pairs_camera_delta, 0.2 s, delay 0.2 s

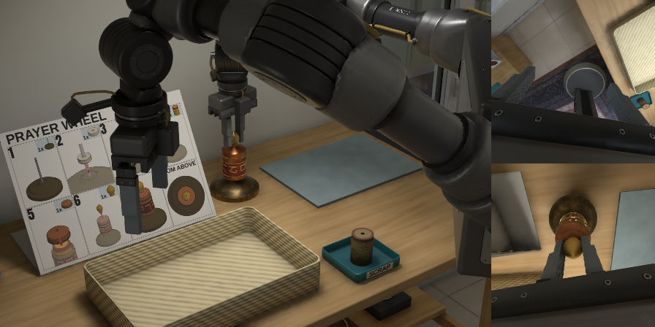R -28 -58 1921, 1 88 47, 75 -32 59, 26. L -131 50 1087, 1 88 47, 19 -46 87, 110. Base. Camera 982, -1 -88 -47

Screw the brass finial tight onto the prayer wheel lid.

R: position x=+0 y=+0 z=+0 rotation rx=+0.1 ry=+7.4 rz=+3.9 grip=-26 | L: position x=+0 y=+0 z=+0 | base forward=+0 left=+0 turn_left=+0.0
